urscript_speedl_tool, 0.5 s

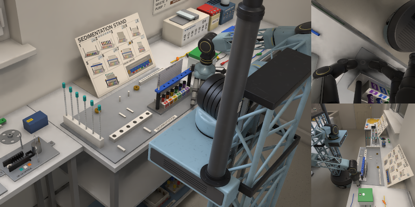R 294 1160 1634, -1 100 0, -18 0 -98, 26, tips 0 -26 158, 30 124 157, 0 24 160, -30 124 157. Camera 1952, 4 60 80, 100 -6 0

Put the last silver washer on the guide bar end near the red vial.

speedl(in_tool([0.000, 0.001, 0.000, 0.00, 0.00, 0.00]), a=5)
rq_move(230)
set_thumb([0.000, 0.011, -0.001])
set_index([0.000, 0.000, 0.000])
set_middle([0.000, -0.014, 0.001])
set_ring([0.000, 0.000, 0.000])
